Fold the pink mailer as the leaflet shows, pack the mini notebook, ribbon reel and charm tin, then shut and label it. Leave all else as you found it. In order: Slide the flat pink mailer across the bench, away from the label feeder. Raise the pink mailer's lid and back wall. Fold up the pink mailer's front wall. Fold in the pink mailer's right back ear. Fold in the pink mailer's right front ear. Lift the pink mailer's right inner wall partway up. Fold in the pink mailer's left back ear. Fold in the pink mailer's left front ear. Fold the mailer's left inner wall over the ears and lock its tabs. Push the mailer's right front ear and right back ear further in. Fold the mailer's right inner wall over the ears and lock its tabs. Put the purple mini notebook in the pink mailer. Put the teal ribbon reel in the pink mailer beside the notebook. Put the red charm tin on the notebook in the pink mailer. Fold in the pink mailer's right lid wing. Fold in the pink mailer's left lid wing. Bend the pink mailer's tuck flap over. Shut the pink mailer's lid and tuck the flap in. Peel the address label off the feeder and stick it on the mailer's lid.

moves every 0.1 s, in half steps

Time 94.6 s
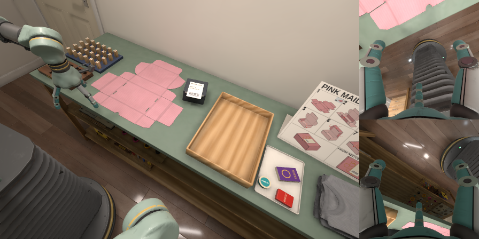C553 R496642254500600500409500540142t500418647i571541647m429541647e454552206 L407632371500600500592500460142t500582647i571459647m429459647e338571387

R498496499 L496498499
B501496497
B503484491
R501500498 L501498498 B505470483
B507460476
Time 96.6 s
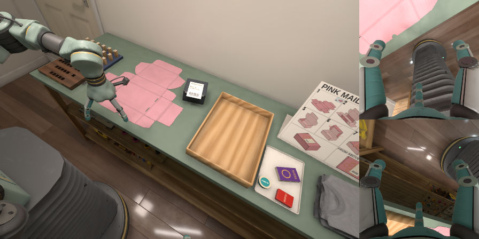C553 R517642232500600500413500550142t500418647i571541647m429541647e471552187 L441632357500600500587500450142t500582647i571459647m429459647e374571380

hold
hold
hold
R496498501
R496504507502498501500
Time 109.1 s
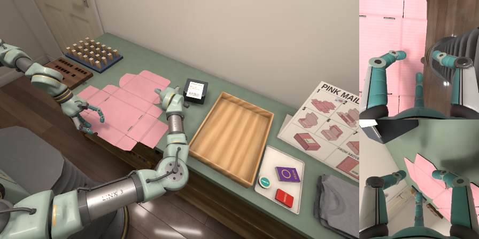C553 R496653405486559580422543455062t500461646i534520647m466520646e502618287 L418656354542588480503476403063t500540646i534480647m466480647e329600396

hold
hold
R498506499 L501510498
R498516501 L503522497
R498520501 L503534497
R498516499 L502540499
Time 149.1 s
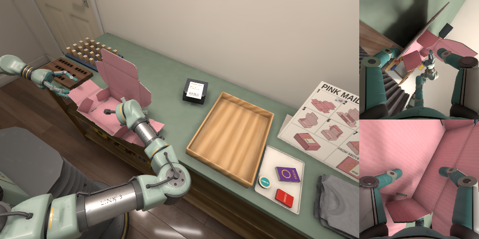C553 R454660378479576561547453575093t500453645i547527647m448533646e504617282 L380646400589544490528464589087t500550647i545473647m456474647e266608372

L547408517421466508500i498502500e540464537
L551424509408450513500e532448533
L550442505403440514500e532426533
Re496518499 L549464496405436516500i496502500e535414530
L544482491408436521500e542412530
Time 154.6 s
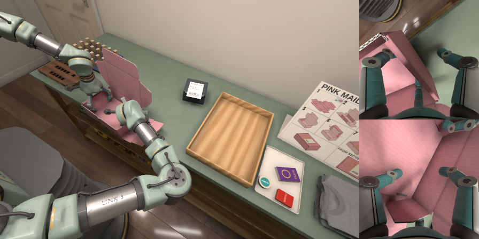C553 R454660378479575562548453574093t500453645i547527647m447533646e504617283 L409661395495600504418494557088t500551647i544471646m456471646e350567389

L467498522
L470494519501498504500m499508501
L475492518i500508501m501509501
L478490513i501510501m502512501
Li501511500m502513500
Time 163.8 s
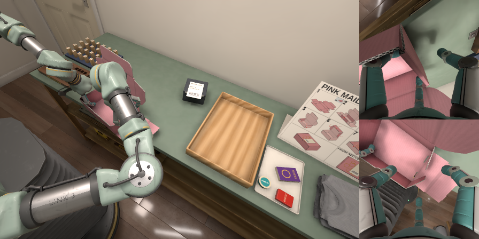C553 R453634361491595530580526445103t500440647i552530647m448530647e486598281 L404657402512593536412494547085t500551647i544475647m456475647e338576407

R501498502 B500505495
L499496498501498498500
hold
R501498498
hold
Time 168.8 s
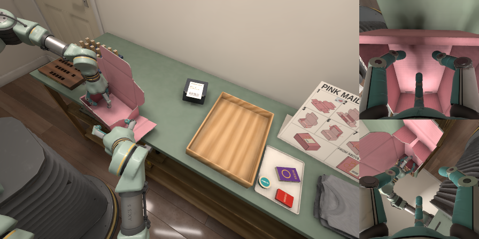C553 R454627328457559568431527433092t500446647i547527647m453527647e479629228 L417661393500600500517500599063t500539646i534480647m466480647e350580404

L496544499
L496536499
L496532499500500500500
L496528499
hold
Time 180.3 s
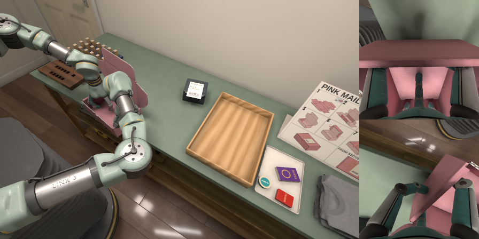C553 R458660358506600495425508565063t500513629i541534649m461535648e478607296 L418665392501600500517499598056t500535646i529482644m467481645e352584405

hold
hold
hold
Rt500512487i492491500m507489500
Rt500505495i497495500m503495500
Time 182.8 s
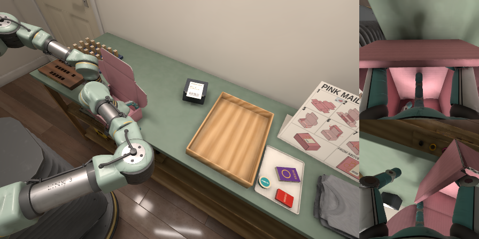C553 R459656361533591523432506573103t500450646i551529647m440538645e481601291 L418665392501600500518499598056t500535645i529482644m467481645e352583404

R502510499i495497500m509490502
Ri496497500m509489502
Ri496497500m510488502
Ri497497500m509488502
Ri497497500m509487501
Ri497497500m509486501
Ri497497500m510485501
Ri497497500
Ri497497500m510484501
hold
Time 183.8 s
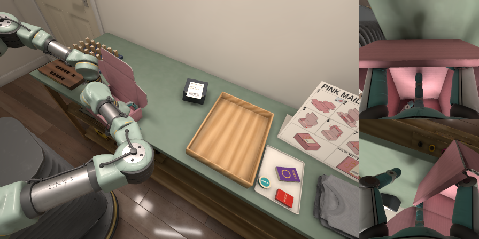C553 R459657361532592522432506573096t500450646i546526646m445534646e480601291 L418665392501600500518499598056t500535645i529482644m467481645e352582404

Rm510483501
hold
Ri498497500m511483501
Rm511482501
hold
Rm512482501
Rm512481501
hold
hold
Rm512481501
Ri498498501
Rm512480501
Ri498499500
Ri498499500m512480500
hold
hold
hold
Rm513480499
Ri499499499
Rm512479499
Ri500500499
hold
hold
hold
Ri501500500
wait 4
Rm511480499
hold
hold
hold
Rm510480499
R504502491497504503500
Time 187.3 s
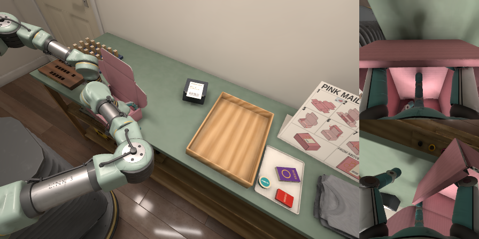C553 R458657362532592523431506572093t500450646i546526646m447531646e480601291 L418665392501600500518499598056t500535645i529482644m467481645e352582404

R497498495493498511500
R492494498488492515500 L491520502499494502500
R489490503484488521500 L501506498503478495500
R486490505484486521500i498499501 L511488497510460486500
R489490503490490516500m510485500 L530474498514442477500
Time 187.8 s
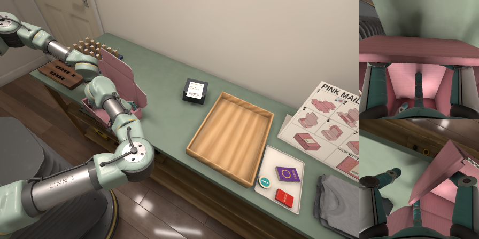C553 R457656363521596518425504566089t500450646i545526646m449520646e480601292 L420665392504600503508496600059t500537646i534483645m468481646e352582404

Rm507489500 L546464500520432472500
R495494497i499500500m505494500 L557462505520430470500
R499496496m502498500 L560466510518438472500
R508498500m499502501 L555480519511456480500
R521498508500498500500m495512501 L551492528507474487500t500501500m499500500
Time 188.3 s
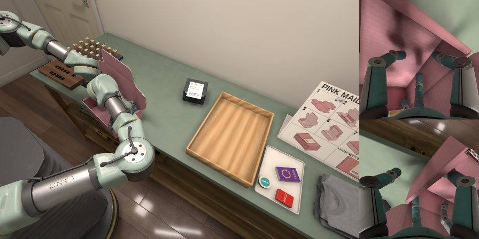C553 R457656363518597517424503565084t500450646i544525647m452516647e480601292 L431659395516597519467487594061t500538647i534481646m467481647e356580402

R539498523500494500500m494514500 L549500534503484495500
R559498536500490500500m498511499 L554500537501488498500
R575498551500488500500m501505499 L563500542501486498500
R586498558500486500500m504500500 L573498546501486498500
R593496564500484500500m505498500 L576498549501484498500
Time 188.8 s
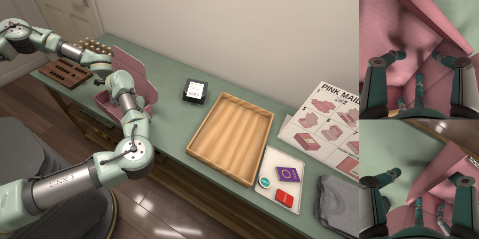C553 R470656371517597517420503559088t500450646i544525647m451528647e480600293 L443660403515597521458487590062t500539646i534481646m466481647e365584397

R591496561501484498500m506497500 L574498549500484500500
R582496557501486498500m504498500 L567496545500486500500
R570496548502488499500 L556496538500488500500
R552496537502490499500 L540496527501492498500
R533492525 L523492514501492498500
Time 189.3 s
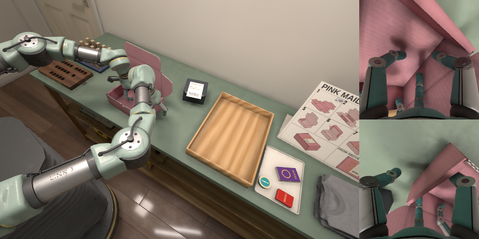C553 R485656381515597519415503552085t500450646i544525647m456526647e476600299 L455660411513597521451488586062t500539646i534481646m466481647e378589387

R510474517 L501472490496490501500
R491450510 L481448470493484502500
R485422502 L465424460486480505500
R489402487500500500500 L455412459484476506500
R515396450 L444406460481472507500
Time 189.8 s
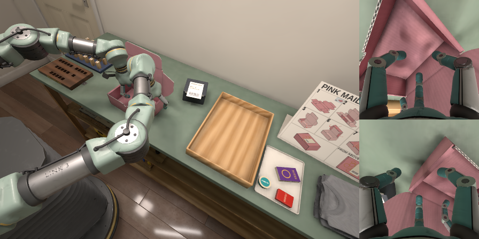C553 R484646383516597519414503551085t500450646i544525647m456526647e476593301 L452650407509598517442491581062t500539646i534481646m466481646e377583387

R547406409498498501500 L434408462480472507500
R585434376495494503500 L420418460479472509500
R607464355493490504500 L409432461479472509500
R620490344490486506500 L397452460481474507500
R620502335488484505500 L387470466482478506500
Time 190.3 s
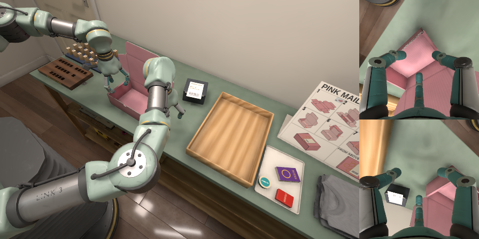C553 R503635357512598516411503546085t500450646i544525647m456526647e484586281 L435635398502600504427499568062t500539646i534481646m466481646e365571394

R617508330488482507500 L366480481482486499500
R612510329488482507500 L349484501482492491500
R607512330486482507500 L330486517482496483500
R602510335486480507500 L320488525481498478500
R596510341486480507500 L315486525478500475500
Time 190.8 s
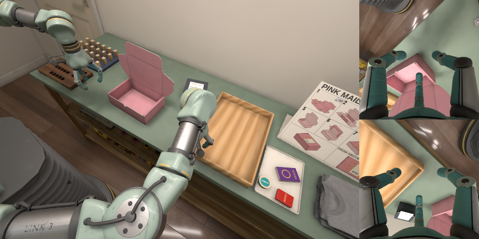C553 R525637324506599509406502534085t500450646i544525647m456526647e488586258 L405632399511599492424513564062t500539646i534481646m466481646e333570408

R591510350488480507500 L315488525476500473500
R584508361488482507500 L320488523474500472500
R577506375488484505500 L326488522476500473500
R566506391489486503500 L339490521476500473500
R555504411491488502500 L352490521478500475500
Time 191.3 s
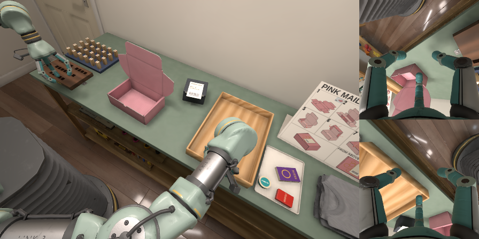C553 R541639299501600502403500523085t500450646i544525647m456526647e488585250 L372630403529593476429537560062t500539646i534481646m466481646e288580409

R534502441 L373492518479500478500
L395492515482500481500
R506498487 L431494509
hold
R499498498500500500500 L485498500499500498500
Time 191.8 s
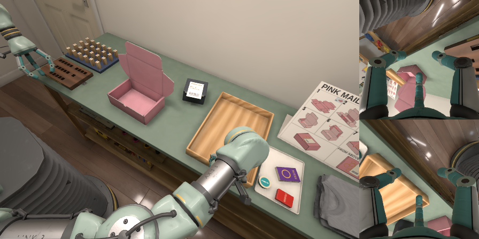C553 R545640293500600500402500521085t500450646i544525647m456526647e488585250 L356629405538587468433550555062t500539646i534481646m466481646e267587401

hold
L498498499
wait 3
R499494498
hold
R497494497
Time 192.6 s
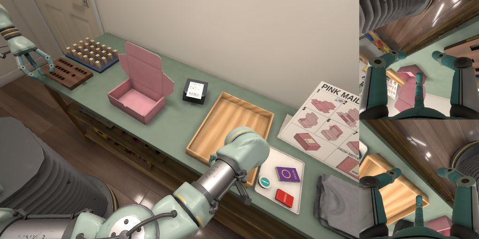C553 R545640293500600500402500521085t500450646i544525647m456526647e488585250 L355629405539587468433550555062t500539646i534481646m466481646e267587400

R497496497
hold
hold
hold
B501498501
B504491502
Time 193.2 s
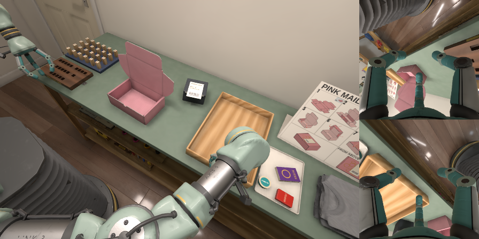C553 R545639293500600500402500521085t500450646i544525647m456526647e488585250 L355629405539587468433550555062t500539646i534481646m466481646e267587400

B508482505
B513472508
B517463510
B521455512
B524449514
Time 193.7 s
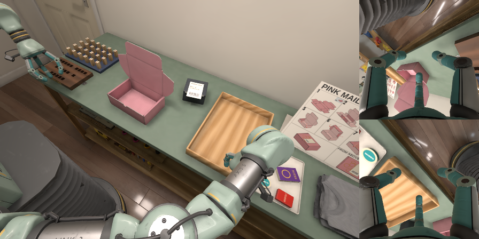C553 R562639294500600500402500518085t500450646i544525647m456526647e507585251 L369629401540587469432550553062t500539646i534481646m466481646e281587394

B526444515
B527441516
B529439517
B529439517
B528440517
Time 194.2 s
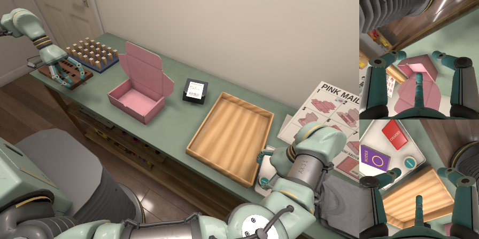C553 R595639299500600500401500512085t500450646i544525647m456526647e542585252 L396629393541587472429550549062t500539646i534481646m466481647e308587381

B527443516
B525447514
B522453512
B518461511
B514469509
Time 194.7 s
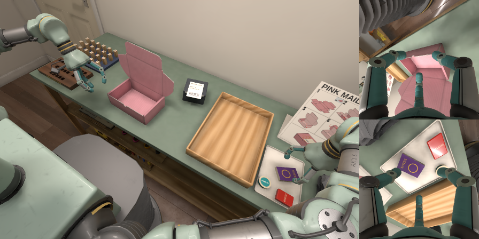C553 R621640304500600500400500507085t500450646i544525647m456526647e572584254 L418629389542587474426550546062t500539646i534481646m466481647e331588371

B510477506
B506487504
hold
hold
hold
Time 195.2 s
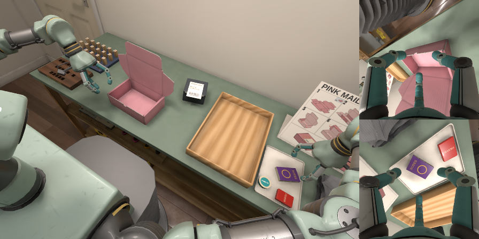C553 R629639307500600500400500505085t500450646i544525647m456526647e580584255 L424629388543587475426550544062t500539646i534481646m466481646e337588369

hold
hold
hold
hold
hold
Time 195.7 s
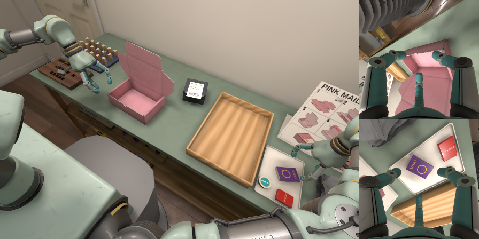C553 R629640307500600500400500505085t500450646i544525647m456526647e580585256 L424629388543587475425550544062t500539646i534481646m466481646e337587369

hold
R496500499500472500500t500499501
R496506499500444500500
R496510501500414500500
R494512500500398500500
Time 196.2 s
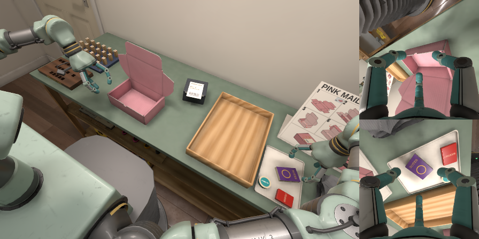C553 R629640307500600500402500482086t500449647i544525647m456526647e580585256 L424629388543587475426550544062t500539646i534481646m466481646e337587369

R494514500500384500500
R494516500500374500500
R494518500500366500500
R494518500500360500500
R494518500500354500500
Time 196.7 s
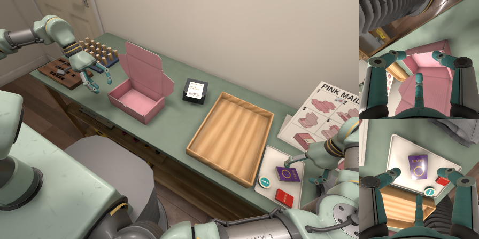C553 R628644307500600500440500420086t500449647i544525647m456526647e580585255 L424629388543587475426550544062t500539646i534481646m466481646e337587369

R494518500500352500500
R494518500500352500500
R492518500500352500500
R492518500500356500500
R494516500500360500500
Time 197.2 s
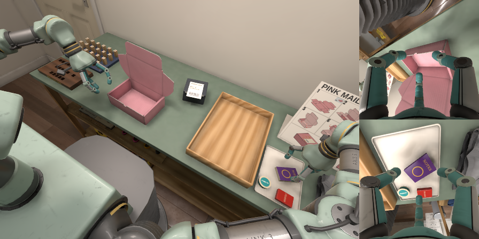C553 R627648308500600500544500410086t500449647i544525647m456526647e580586255 L424629388543587475426550544062t500539646i534481646m466481646e337587369

R494514500500368500500
R494512500500376500500
R496510501500388500500
R496508499500402500500
R496504499500432500500
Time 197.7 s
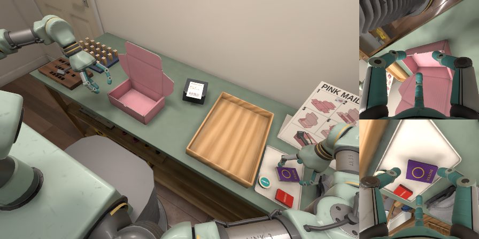C553 R626651308501600500596499472086t500449647i544525647m456526647e580586254 L424629388543587475426550544062t500539646i534481646m466481646e337587369

hold
R499498498
hold
hold
hold
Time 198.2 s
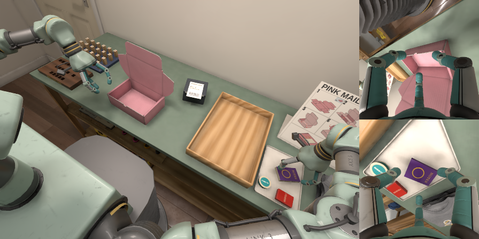C553 R626652308501600500599499488086t500449647i544525647m456526647e580586254 L424629388543587475426550544062t500539646i534481646m466481646e337587369

R496516499500496500500
R496534499500492500500
R496550499500488500500
R498554499502488501500
R498550499
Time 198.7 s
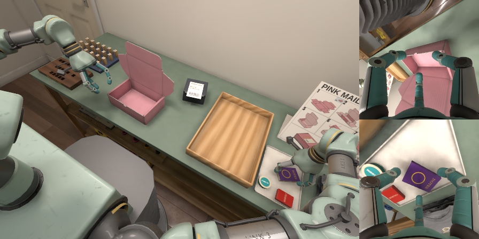C553 R626659308500600500600500494086t500449647i544525647m456526647e580590255 L424629388543587475426550544062t500539646i534481646m466481646e337587369

R498542499
R498526499500498500500
hold
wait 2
R499498498
hold
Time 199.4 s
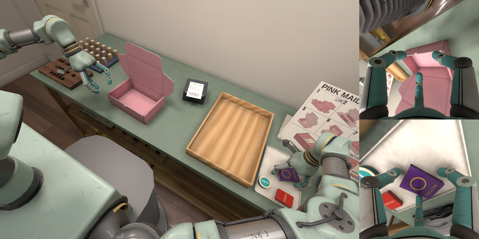C553 R626664308500600500600500495086t500449647i544525647m456526647e580593255 L424629388543587475426550544062t500539646i534481646m466481646e337587369

Rt500504500i497498500m503498500
Rt500505500i496497500m504497500
hold
Rt500505500i496498500m504498500
Rt500505500i496498500m505498500
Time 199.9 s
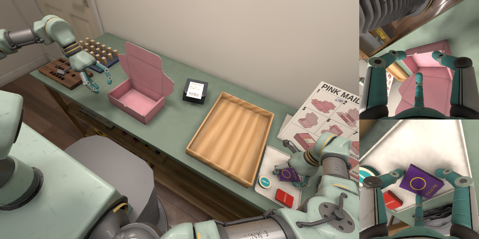C553 R626664308500600500600500495074t500455647i539523647m460523647e580593255 L424629388543587475426550544062t500539646i534481646m466481646e337587369

Rt500505500i495498500m505498500
Rt500506500i496497500m504497500
Rt500506500i496497500m504497500
Rt500501500i499499500m501499500
Rt500504499i494497499m506497499
Rt500508498i488494497m512494497
Rt500512496i484492495m516491495
Rt500511497m515492496
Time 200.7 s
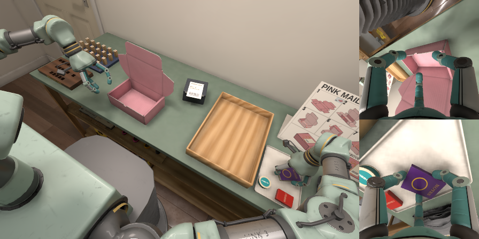C553 R626664308500600500600500495062t500463646i534519646m465520646e580593255 L424629388543587475426550544062t500539646i534481646m466481646e337587369

Ri485493496
Rm515493496
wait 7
R498492499
R498470499
R498440499
R497408497
R497388497t500509498i485494496m516494496
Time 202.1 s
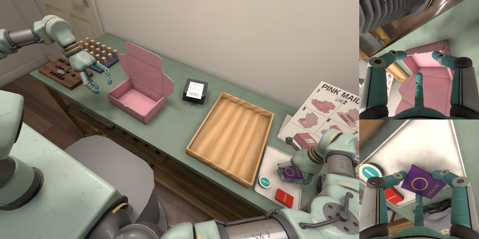C553 R626659308500600500600500495062t500463646i534519646m465520646e580589255 L424629388543587475425550544062t500539646i534481646m466481646e337587369

R497384497
R496394499
R498424499
hold
R499482498
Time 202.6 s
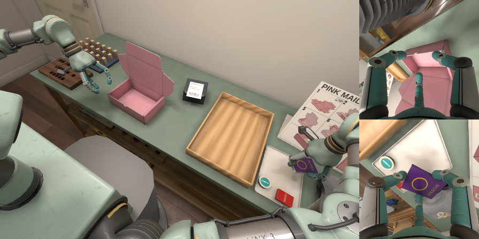C553 R626640308500600500600500495062t500463646i534520646m465520646e579580255 L424629388543587475426550544062t500539646i534481646m466481646e337587369

hold
hold
hold
B500501500
B501509500
B502524500
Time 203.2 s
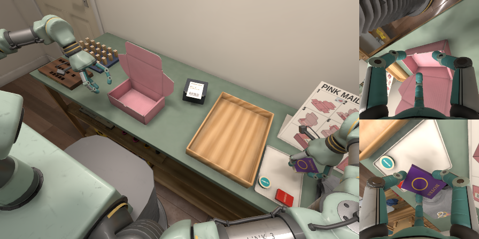C553 R626640308500600500600500495062t500463646i534520646m465520646e578580256 L424629388543587475425550544062t500539646i534481646m466481647e336587370

Ri484495496m516494496 B503539501
B504547501
B504545501
B503534501
B502518501
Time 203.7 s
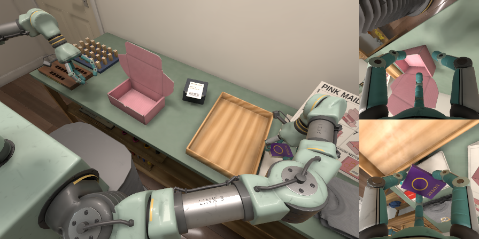C553 R605638323501600499600499496062t500463646i534520646m465520646e560580269 L403630402544586474426551544062t500539646i534481646m466481646e318588382

hold
hold
hold
hold
hold
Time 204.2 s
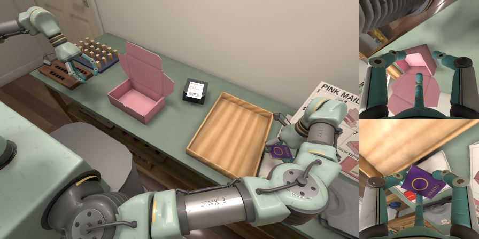C553 R607640322500600500600500496062t500463646i534520646m465520646e560580269 L405629401543587475425550544062t500539646i534481646m466481647e318587383

hold
hold
hold
hold
Rt500508498m517495496
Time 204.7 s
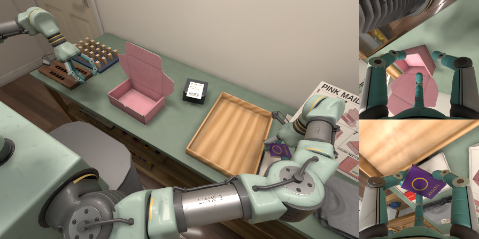C553 R606639323500600500600500496062t500463646i534520646m465520646e560580269 L404629402543587475425550544062t500539646i534481646m466481646e317587383

hold
hold
R466490510500528500500
R437484520500558500500
R407482531500588500500
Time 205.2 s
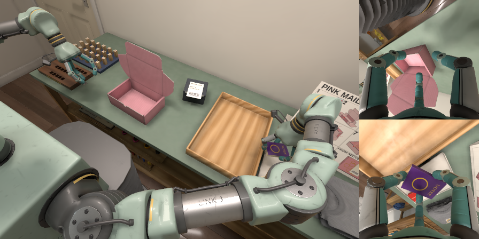C553 R603639324500600500599500484062t500463646i534520646m466521646e560580268 L404629402543587475425550544062t500539646i534481646m466481647e317587383

R391484537500604500500
R384490540500616500500
R379492542500622500500
R379494542500626500500
R377494542500626500500e502518517
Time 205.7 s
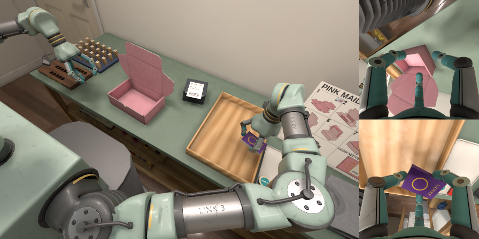C553 R581637332500600500561500420062t500463646i534520646m466521646e560580265 L404629402543587475425550544062t500539646i534481646m466481646e317587383

R382494539500620500500
R394494534502608501500
R407494531502594501500
R416496527502586501500
R418496528499582502500
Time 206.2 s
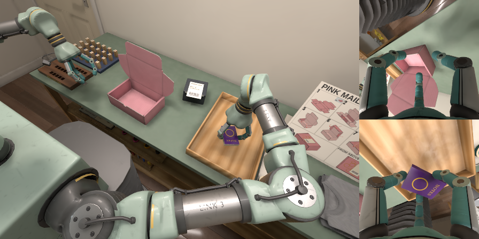C553 R560636339501600500493500400062t500463646i534520646m466521646e560583269 L404629402543587475425550544062t500539646i534481646m466481646e317587383

R418496528499580502500
R418496528499580502500
R418494528500580500500
R409494532500586500500t500507499i484496496
R391494537500600500500
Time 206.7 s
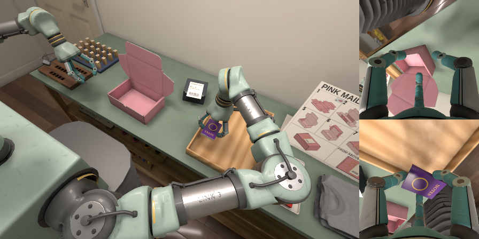C553 R544636345500600500442500419062t500463646i534520646m466521646e559585277 L404629402543587475425550544062t500539646i534481646m466481646e317587383

R375494543500614500500
R359494549500622500500
R349494553500626500500
R341494559500628500500
R337494567502626501500
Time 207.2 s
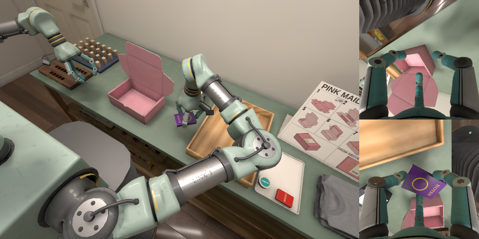C553 R517635355501600500401501485062t500463647i534521646m466521646e553590297 L404629402543587475425550544062t500539646i534481646m466481646e317587383

R339496577501620502500
R343496586501610502500
R347498592499586502500
R351498595500558500500
R356498596
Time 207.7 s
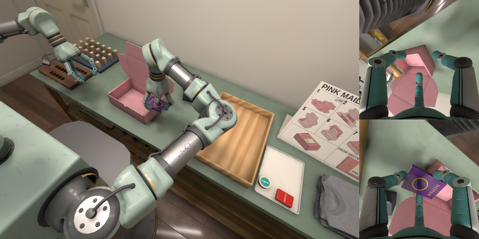C553 R486635373500600499414500551062t500463647i534521646m466521646e533595325 L404629402543587475425550544062t500539646i534481646m466481646e317587383

R362498600502514501500
R370498600
R378500602
R390518593
R405542584e375506552 Le503502503
